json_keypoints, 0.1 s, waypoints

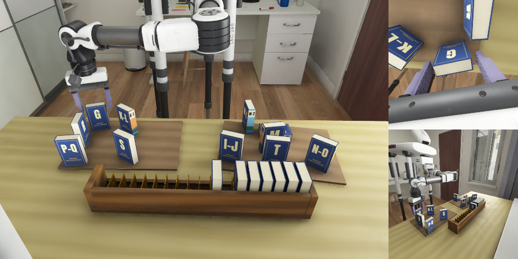R 435 -421 830, 0 0 -100, -2 -100 0, 76. Base. Camera 1212 -307 1259, -78 21 -59, 27 96 -2
{"arm": {"points": [435.5, -420.6, 950.1, 436.2, -372.7, 830.1, 434.6, -468.5, 830.1]}, "base": [0.0, 0.0, 0.000]}

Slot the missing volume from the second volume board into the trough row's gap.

{"arm": {"points": [435.5, -422.3, 950.3, 436.6, -373.2, 830.8, 434.9, -468.9, 829.8]}, "base": [-0.3, -0.1, 0.000]}
